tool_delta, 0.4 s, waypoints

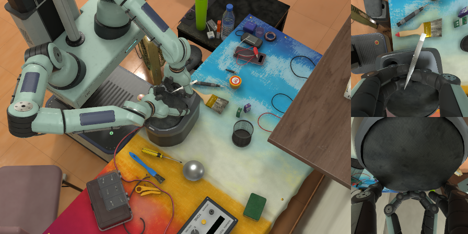R -83 1482 844, 43 70 57, -77 -5 63, 130, tips 0 -77 182, 15 90 179, -15 61 178. L -55 1492 892, -1 100 -1, 79 0 -62, 0, tips 0 10 159, 15 -6 160, -15 -5 161. Camera 2341, -4 89 46, 100 4 0

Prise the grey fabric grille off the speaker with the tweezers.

R500502503499500501488t500504503i500503498m500500500 L500501499500501500501t500490494i500510495m500506496
